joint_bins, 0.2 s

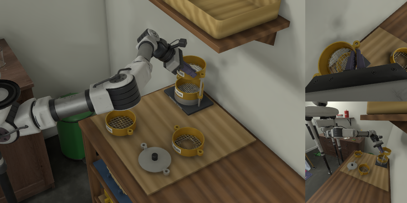R joints 8 105 -101 87 -124 80 93, 875 304 184, 75 -10 -65, -13 -99 1, 6. Torso joints 653. Camera 554 -934 1138, 10 75 -65, 99 -13 0

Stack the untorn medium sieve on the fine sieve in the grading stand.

127 122 122 128 121 125 134 1 128
